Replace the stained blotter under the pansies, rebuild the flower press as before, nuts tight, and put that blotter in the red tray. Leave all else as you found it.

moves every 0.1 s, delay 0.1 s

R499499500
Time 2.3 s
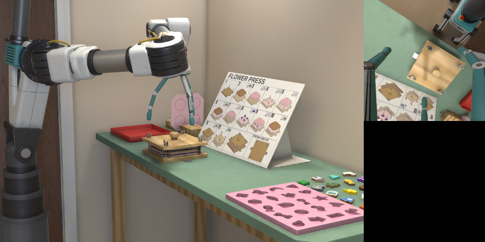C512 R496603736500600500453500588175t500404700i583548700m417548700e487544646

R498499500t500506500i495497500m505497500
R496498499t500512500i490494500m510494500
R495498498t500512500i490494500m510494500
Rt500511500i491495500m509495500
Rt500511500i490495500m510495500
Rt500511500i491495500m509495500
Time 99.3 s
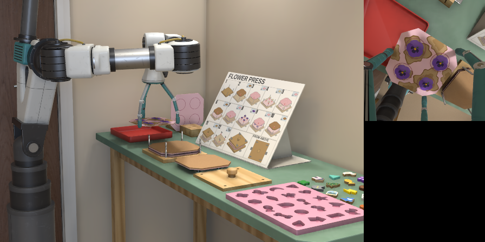C512 R471618802500600500548500413168t500409699i578545700m422545700e499549718

R474499555
R474501553
R477507546
R482514536
R488519523
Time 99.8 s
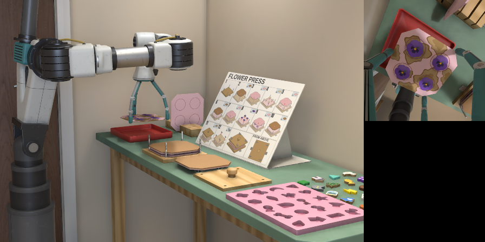C512 R462620823500600499549499413168t500409699i578545700m422545700e493550740

R493521512
R497515505
R498507501501500499500
hold
hold
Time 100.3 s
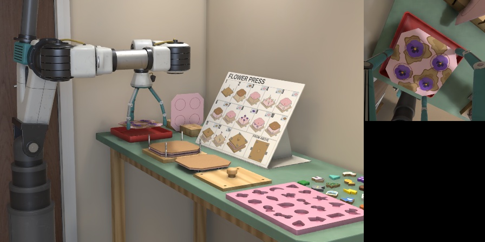C512 R460626826500600500549500413168t500409699i578545700m422545700e492553743

R499499500
hold
R500503500
R502510500
R503516499500501500500
R502520500
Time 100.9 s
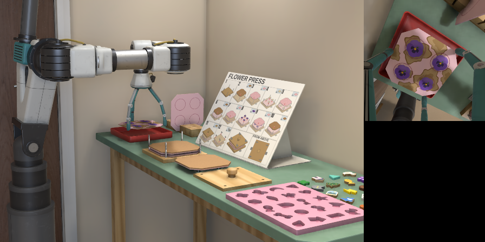C512 R461628826500600500549500413168t500409699i578545700m422545700e493555743

R500519500
R498518500
R498513500t500501500i499499500m501500500
Rt500501500i500501500m500501500
Rt500499500i501501500m499500500
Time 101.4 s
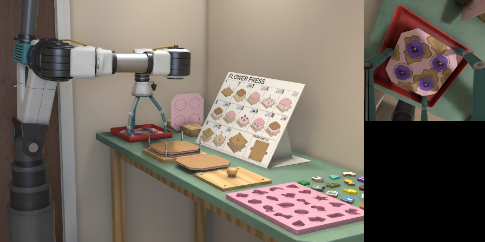C512 R461635826500600500549500413168t500409699i578545700m422545699e492558743

Rt500498500i502501500m498500500
Rt500497500i502501500m498501500
Rt500497500i502501500m497502500
hold
Ri501500500
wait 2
R499490501
R499481501
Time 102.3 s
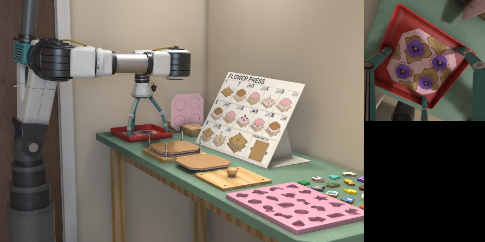C512 R461636826500600500549500413175t500405699i582547700m418547699e493558743

R500471501
R500465501t500503500i498499500m503499500
R504455503t500509500i493496500m508496500
R507446505t500512500i490494500m510494500
R510437507t500512500i490495500m510494500
